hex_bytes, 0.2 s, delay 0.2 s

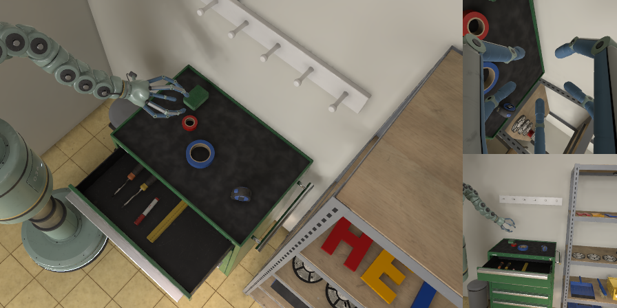R -100 1314 766, 83 55 14, 53 -66 -53, 75, tips 0 -44 192, 42 -14 192, 26 35 192, -26 35 192, -42 -14 192. Camera 2495, 6 92 39, 100 -7 0

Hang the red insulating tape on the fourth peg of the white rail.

81176992698B76976296E800800800800800800800800800800800800800800800
